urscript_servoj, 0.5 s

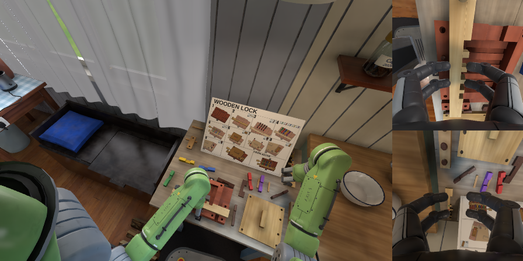R joints 14 11 -1 112 122 145 18, 488 -301 962, 17 -4 -98, 1 100 -4, 30, tips 18 -23 130, 18 23 131, -18 23 131, -18 -23 130. L joints -27 -25 27 99 39 -120 -118, 346 70 857, 6 0 -100, 99 -10 6, 25, tips 18 22 130, 18 -20 130, -18 -21 130, -18 21 130. Torso joints 820. Base. Camera 106 17 1661, 61 15 -78, 24 -97 0
servoj([0.2460, 0.1922, -0.0212, 1.9501, 2.1284, 2.5345, 0.3154]) # right
rq_move(195) # right
set_thumb([0.018, -0.023, 0.130]) # right
set_index([0.018, 0.023, 0.131]) # right
set_middle([-0.018, 0.023, 0.131]) # right
set_ring([-0.018, -0.023, 0.130]) # right
servoj([-0.4715, -0.4351, 0.4725, 1.7201, 0.6874, -2.0953, -2.0579]) # left
rq_move(204) # left
set_thumb([0.018, 0.022, 0.130]) # left
set_index([0.018, -0.020, 0.130]) # left
set_middle([-0.018, -0.021, 0.130]) # left
set_ring([-0.018, 0.021, 0.130]) # left
set_torso([0.820])
set_base([0.000, 0.000, 0.0000])

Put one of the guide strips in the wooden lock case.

rq_move(194) # right
set_index([0.018, 0.023, 0.130]) # right
set_middle([-0.018, 0.023, 0.130]) # right
servoj([-0.4577, -0.4002, 0.4764, 1.6630, 0.7278, -2.1379, -2.0449]) # left
rq_move(234) # left
set_thumb([0.018, 0.013, 0.126]) # left
set_index([0.018, -0.005, 0.122]) # left
set_middle([-0.018, -0.004, 0.122]) # left
set_ring([-0.018, 0.003, 0.119]) # left
